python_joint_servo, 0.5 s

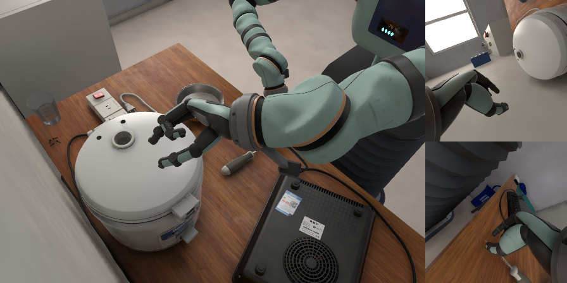R joints 21 58 -49 131 70 -60 -10, 299 -129 34, 13 -1 -99, 7 100 0, 8, tips 13 25 104, 13 55 105, 5 36 62. L joints 126 24 -136 47 35 37 19, 724 -46 427, 85 -25 -47, 28 96 0, 15, tips 13 -20 104, 13 -59 105, 5 -37 62. Torso joints 242. Camera 834 185 778, -39 -45 -80, -76 65 1
right.servo_j([0.371, 1.004, -0.857, 2.282, 1.214, -1.054, -0.169])
right.gripper.move(0.008)
right.move_thumb(0.013, 0.025, 0.104)
right.move_index(0.013, 0.055, 0.105)
right.move_middle(0.005, 0.036, 0.062)
left.servo_j([2.206, 0.417, -2.376, 0.818, 0.611, 0.644, 0.331])
left.gripper.move(0.015)
left.move_thumb(0.013, -0.020, 0.104)
left.move_index(0.013, -0.059, 0.105)
left.move_middle(0.005, -0.037, 0.062)
torso.move(0.242)

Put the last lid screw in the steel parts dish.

right.servo_j([0.357, 0.982, -0.872, 2.232, 1.192, -1.021, -0.215])
right.gripper.move(0.000)
right.move_thumb(0.013, 0.033, 0.103)
right.move_index(0.014, 0.048, 0.103)
right.move_middle(0.005, 0.037, 0.062)
left.move_index(0.012, -0.059, 0.105)
left.move_middle(0.005, -0.037, 0.063)
